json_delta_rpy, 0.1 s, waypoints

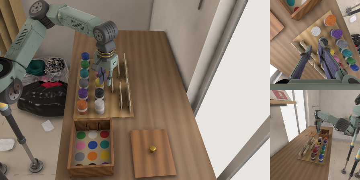R 633 54 182, -1 0 -100, -81 58 1, 21. Base. Camera 627 -675 887, 13 68 -72, 99 -10 8

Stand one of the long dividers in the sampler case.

{"arm": {"position": {"x": 28.1, "y": 10.1, "z": -8.0}, "rotation": {"roll": 0.2, "pitch": -0.4, "yaw": 9.5}}, "base": {"forward": -0.2, "left": 0.4, "turn_left": 0.0}}
